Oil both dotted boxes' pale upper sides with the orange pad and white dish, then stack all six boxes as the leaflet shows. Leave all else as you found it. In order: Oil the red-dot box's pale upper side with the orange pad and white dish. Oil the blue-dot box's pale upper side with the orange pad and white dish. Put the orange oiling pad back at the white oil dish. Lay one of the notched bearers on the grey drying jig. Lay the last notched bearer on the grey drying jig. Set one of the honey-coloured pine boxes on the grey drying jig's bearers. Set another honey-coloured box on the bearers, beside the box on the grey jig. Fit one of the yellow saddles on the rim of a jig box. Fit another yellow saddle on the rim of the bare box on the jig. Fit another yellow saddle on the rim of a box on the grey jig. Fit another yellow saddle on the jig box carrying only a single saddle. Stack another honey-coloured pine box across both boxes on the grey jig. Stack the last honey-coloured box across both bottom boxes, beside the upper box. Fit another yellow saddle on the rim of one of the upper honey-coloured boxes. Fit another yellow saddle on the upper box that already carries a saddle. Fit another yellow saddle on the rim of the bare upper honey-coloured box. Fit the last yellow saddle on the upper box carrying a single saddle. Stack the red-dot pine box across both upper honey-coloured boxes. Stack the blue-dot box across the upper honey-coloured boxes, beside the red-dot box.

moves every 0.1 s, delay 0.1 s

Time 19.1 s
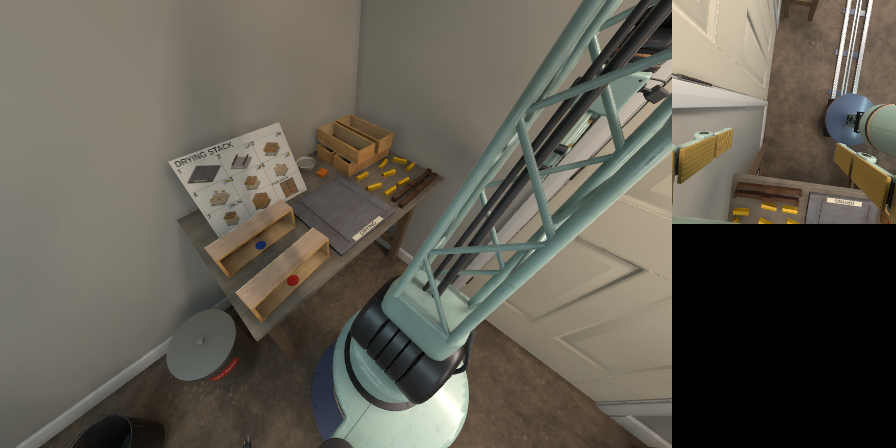C549 R645596385500600500427500432176e571450317

hold
B495500500
B483500500
B467500500
B456500500
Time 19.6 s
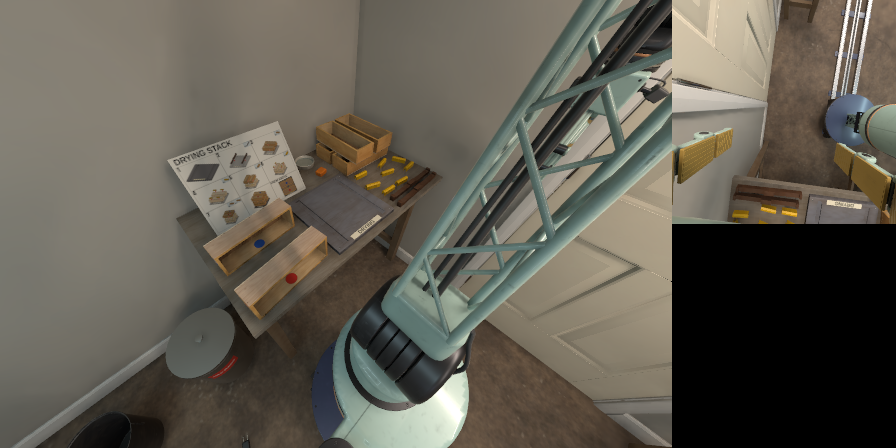C549 R646596385501600500427500432176e571450317

B452500501
B457500501
B469500500
B485500500
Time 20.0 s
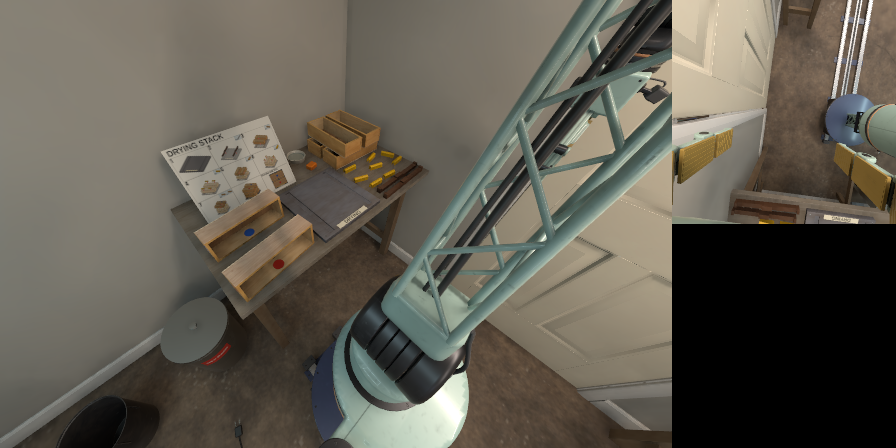C549 R645596385500600500427500432176e570450317

hold
hold
hold
hold
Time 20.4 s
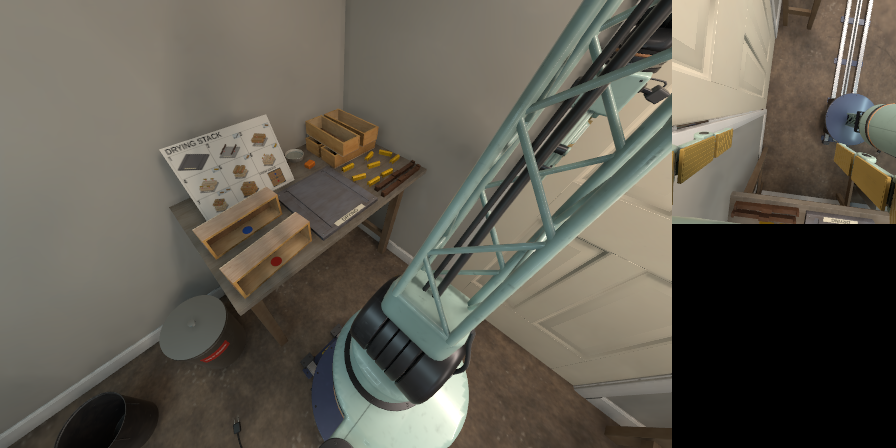C549 R645596385500600500427500432176e571450317

hold
hold
R493500504
R484500510
R470500518500499500500
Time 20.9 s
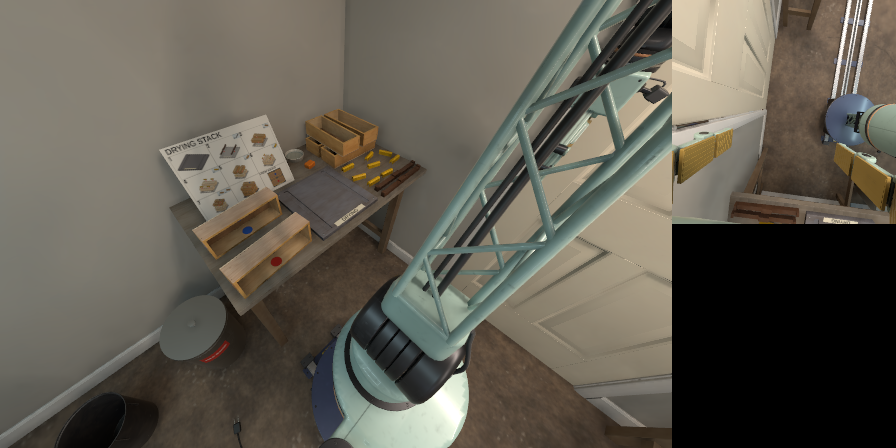C549 R644596386500600500427500432176e569449318

R459500525500499500460
R452500529500499500460
R450499530500498500460
R450500529501498501460
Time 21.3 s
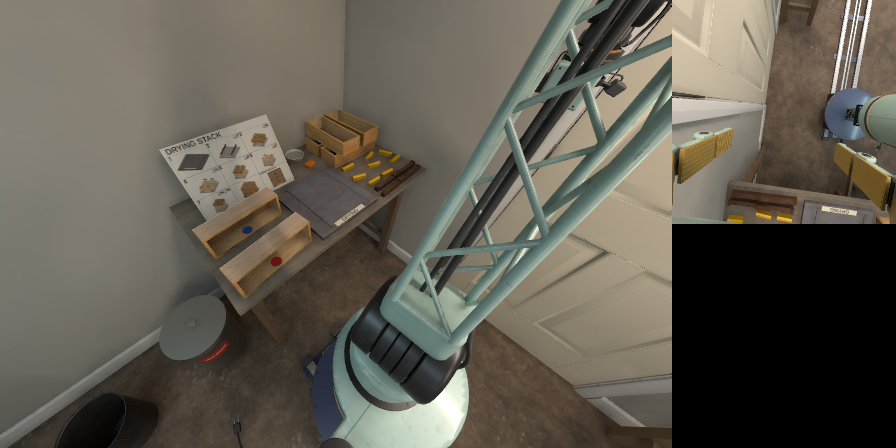C549 R627596396501600499428501431167e561448320

R449500529501498502460
R451500529501498502460
R450500530501498502460
R450501530501499502460
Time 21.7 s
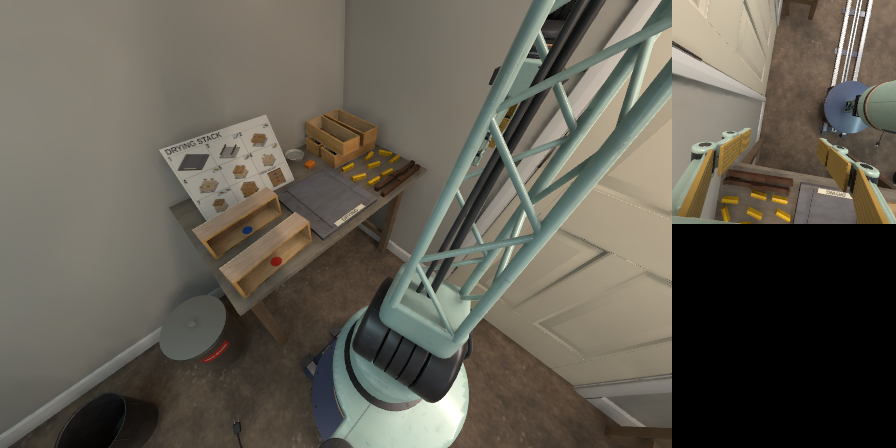C549 R606596409502600499430501429110e553448324

R450501530501499503461
R450501530501498503500
R450501530
R450502530501498502500
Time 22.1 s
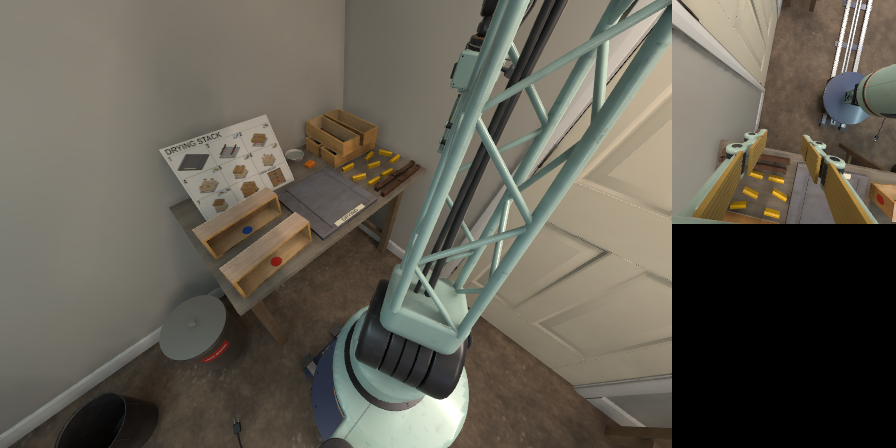C549 R586596421502600499431500427064e546449330

R451503530501498502500
R450503531502498502500
R450504531502498502500
R450505530501498502500
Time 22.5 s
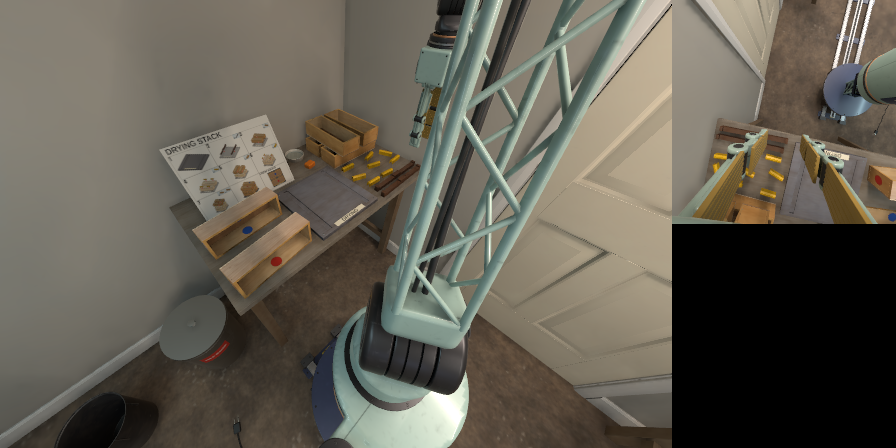C549 R568597432502600499433501426064e541450336

R450505530501498503500
R451506530501498503500
R451506530501498502500
R450508530501498502500
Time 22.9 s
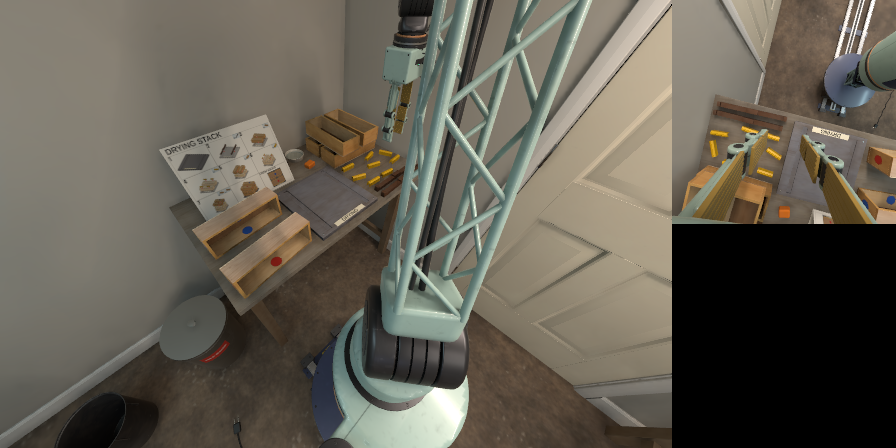C549 R545599446501600499435500424064e532455348

R451509530
R451509530502498502500
R451510530
R451512530501498502500
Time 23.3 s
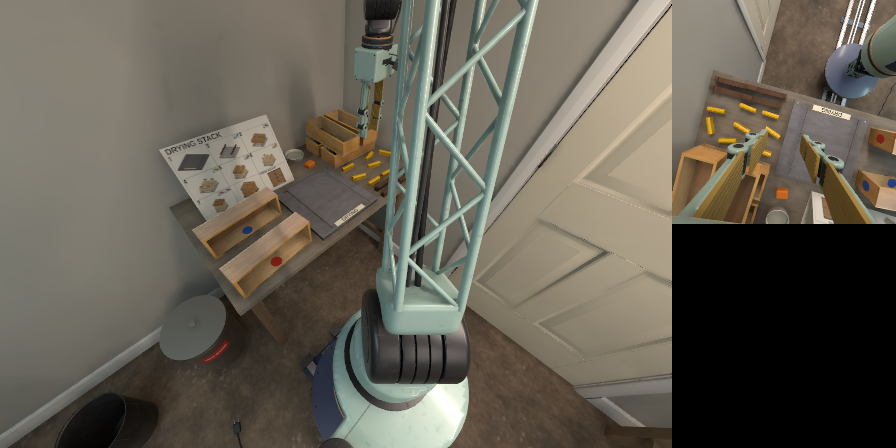C549 R527602457501600499437500422064e526459356

R452513531501498502500
R453515530501498502500
R453516529502498501500
R453519529502498501500
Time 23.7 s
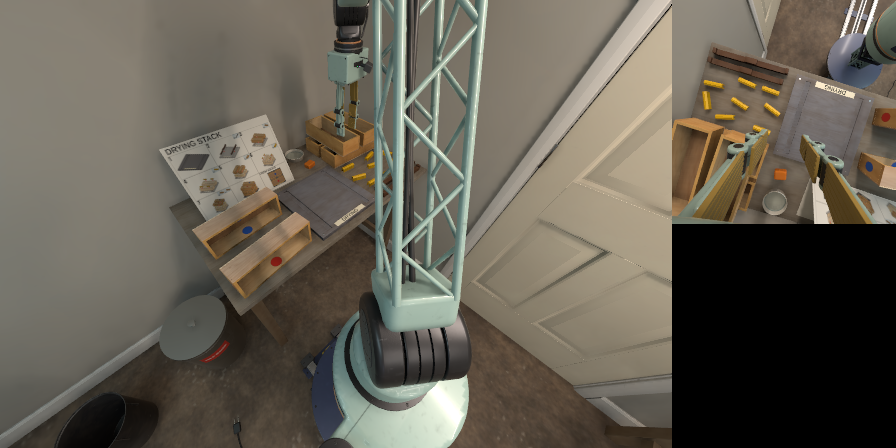C549 R507607469501600499439500421064e517466368

R453522529
R455525528501498502500
R457528527
R459532526502498502500
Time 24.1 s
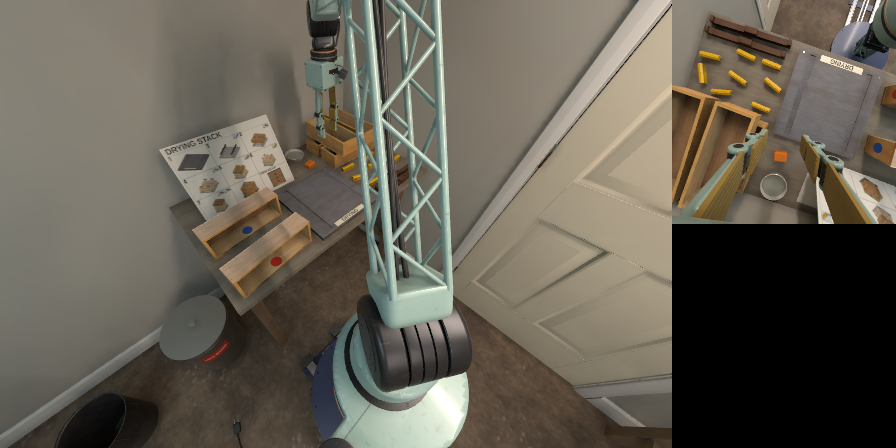C549 R488616481502600499441500419064e507476380

R462537524
R467542521502499501500
R472546518502498501500
R481547513
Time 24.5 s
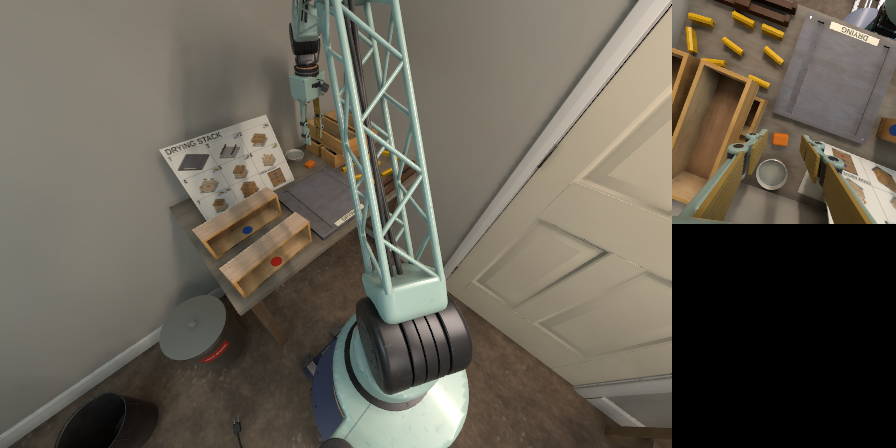C549 R472631491501600499442500418064e497489392

R489543508
R495532505
R498521502501499502500
R500509501
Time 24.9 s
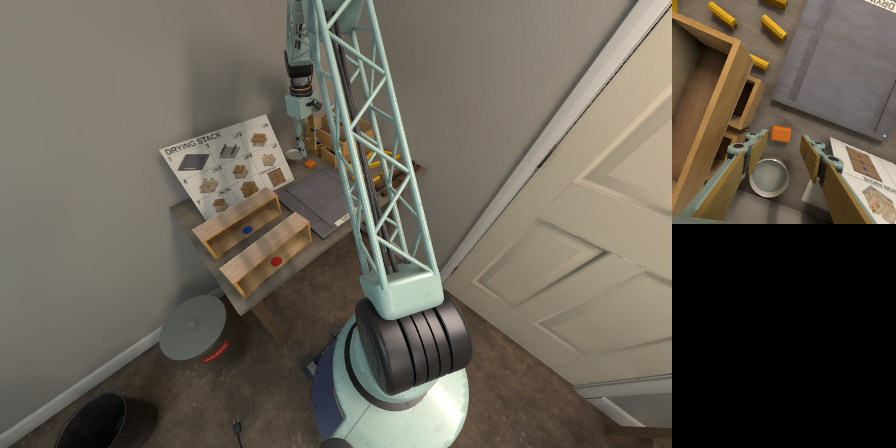C549 R466648495501600499444500417064e492499400

hold
hold
hold
hold
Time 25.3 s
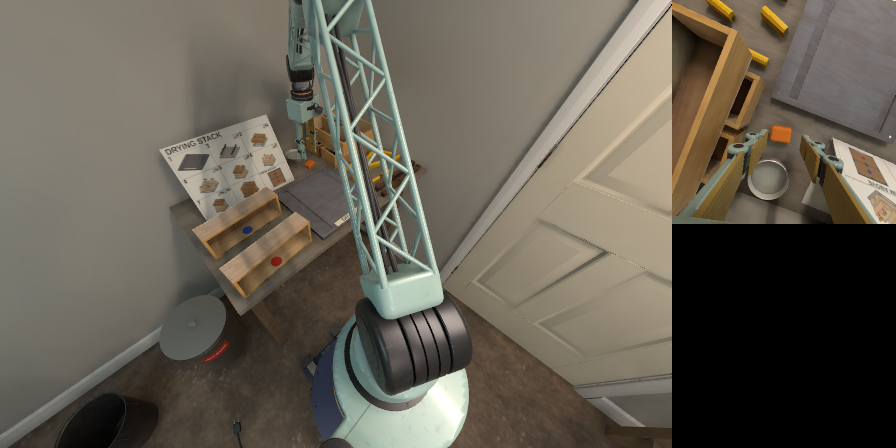C549 R466650495500600500444500417064e492500400

hold
hold
R500509503500501499500
R500518505
R500529506500501500500
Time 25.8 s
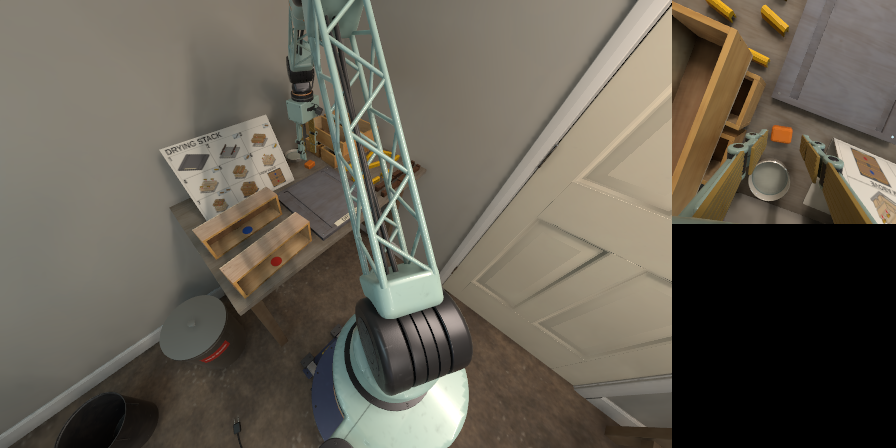C549 R466652496500600500444500417064e492501401

R501531504501501500500
R501528502
R500520501
R500509500
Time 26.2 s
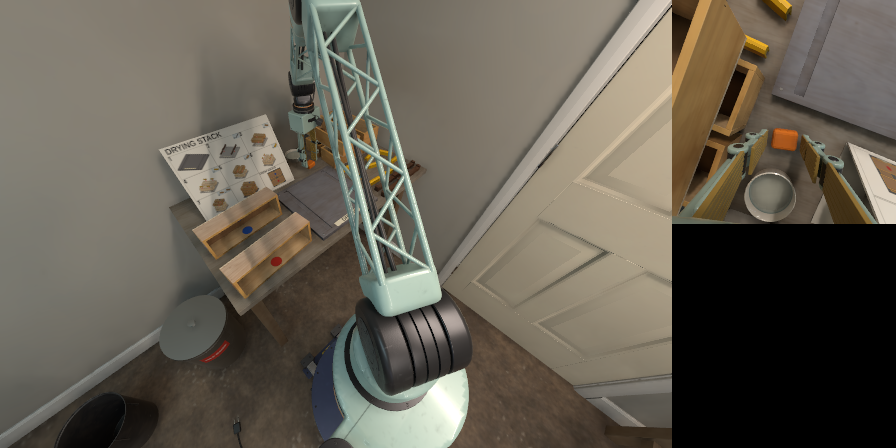C549 R466665497501600500443500418064e491509407

hold
hold
R500499500500500500472
hold
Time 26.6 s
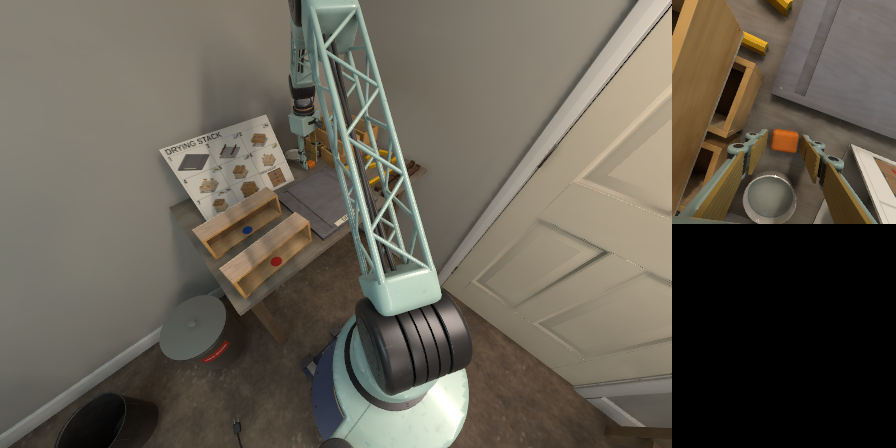C549 R466665497501600500443501418064e491509407

hold
hold
hold
hold
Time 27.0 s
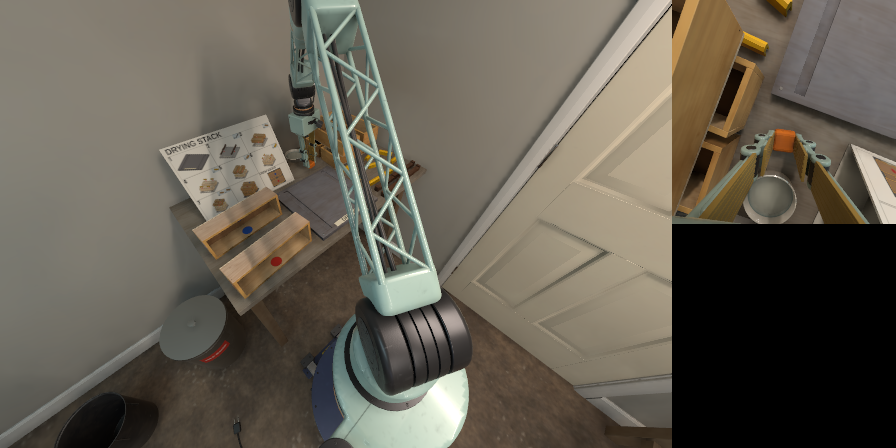C549 R466665497501600500443501418036e491509407

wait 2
R500494500
R500486500
R498479502500501500500
R493477506
R482482515500503500500
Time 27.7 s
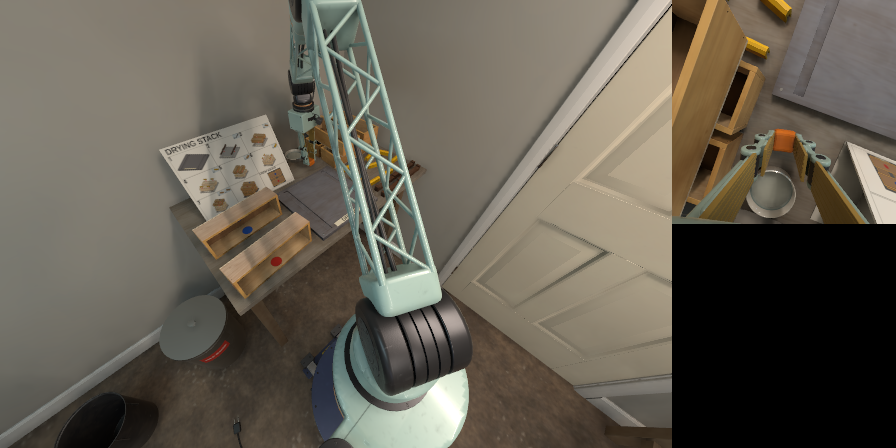C549 R465659498500600500442501418036e491506405

R471487524500504500500
R464497530499505500500
R463501532500505500500
R467505529501505501500
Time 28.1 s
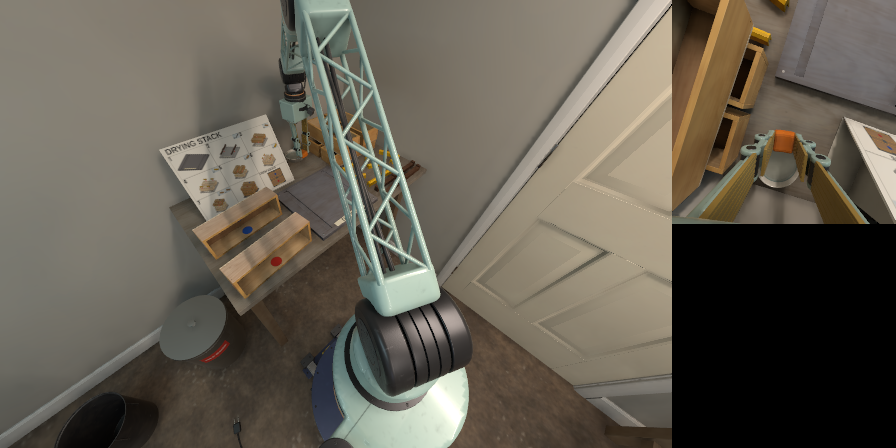C549 R455654506501600500439500421036e486513408

R473508522501504501500
R484516513
R493523506
R499521502
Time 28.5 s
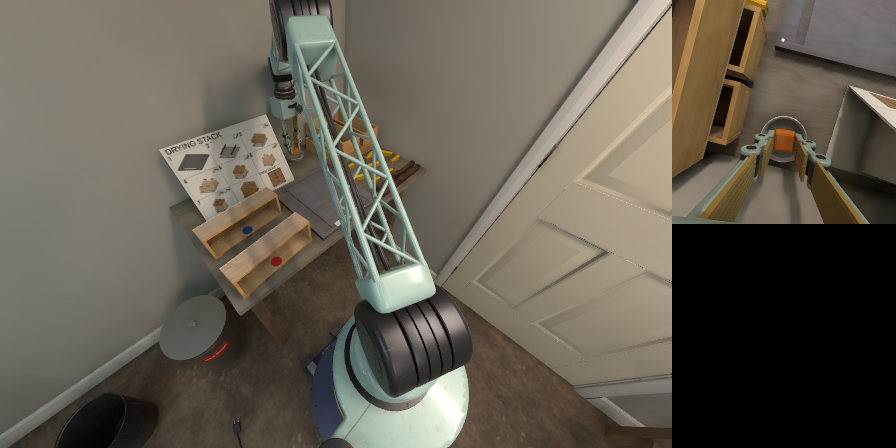C549 R445658515501600499434500425036e479526414

R500515501
R500507500
hold
hold
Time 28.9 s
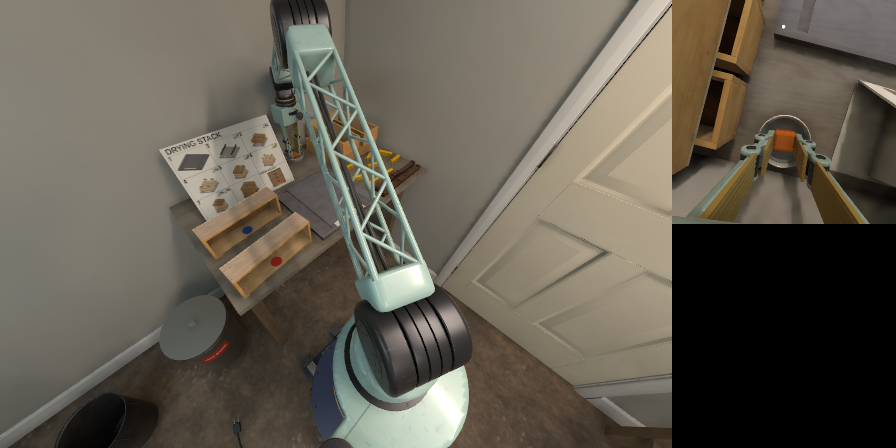C549 R444664516500600500434500425036e479529415

hold
hold
hold
hold
hold
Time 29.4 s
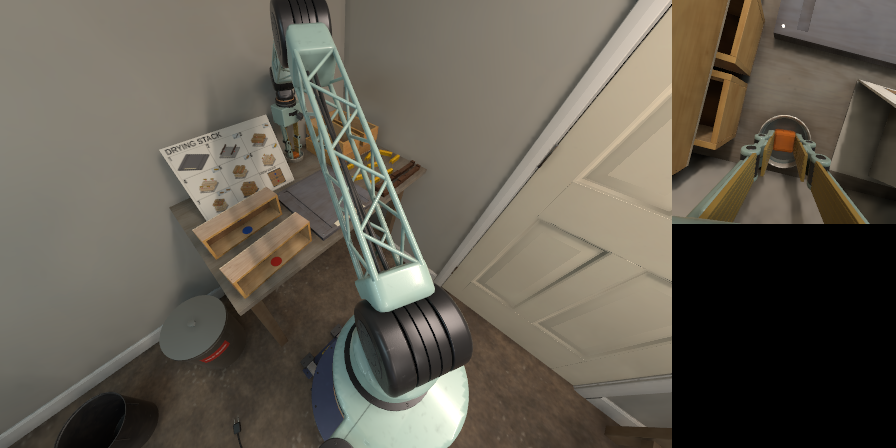C549 R444664516500600500434500425036e479528415

hold
R500492500
R500483500
R500469499
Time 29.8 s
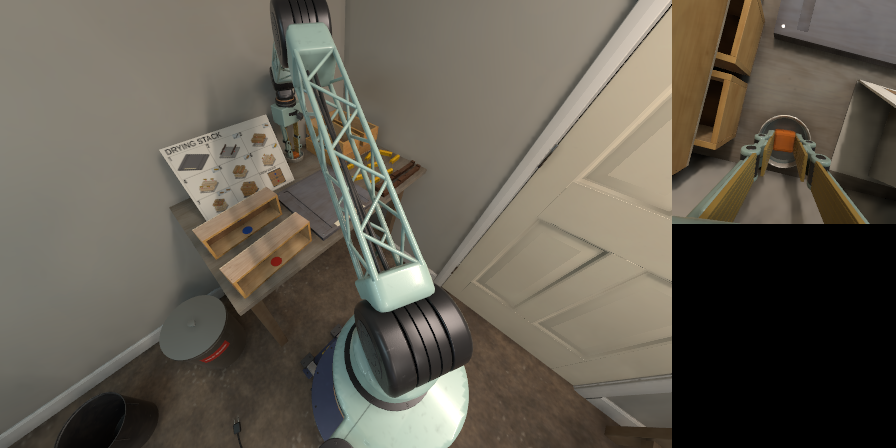C549 R444662516500600500434500425036e479527414

R501461497
R502453490
R504449481
R505452471
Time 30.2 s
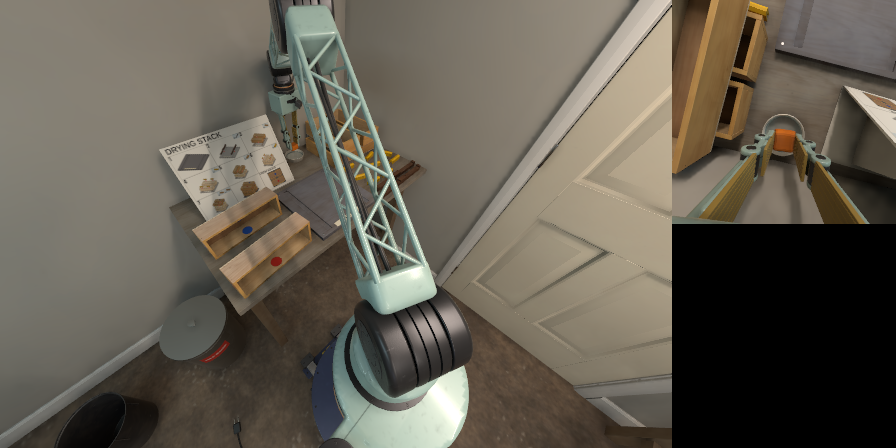C549 R445646513500600501434500425036e481514407

R507458463
R508465456
R510472451
R510478448
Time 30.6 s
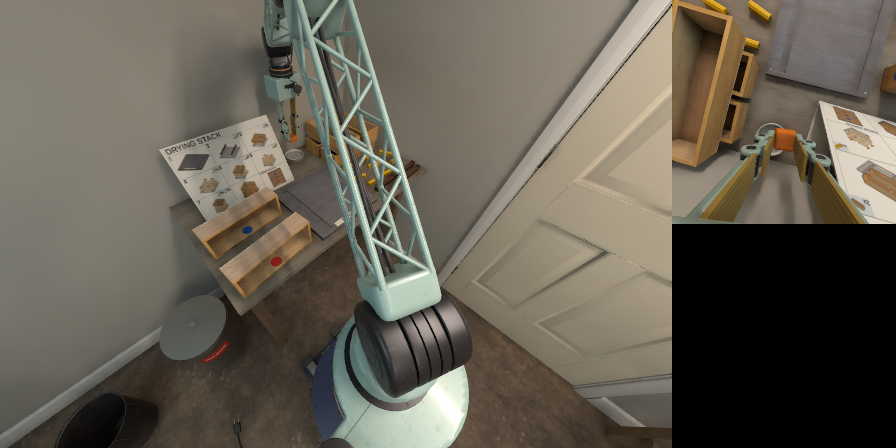C549 R448629497499600502434501425036e485493392

R511482446
R511487444
R511490443
R511493443
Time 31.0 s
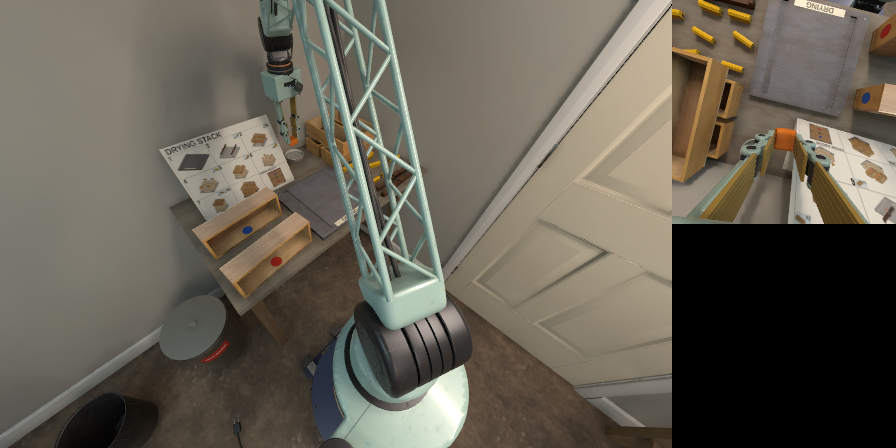C549 R451623478499600502434501425036e488480379

R511495444
R511498443
R511499443
R512500442
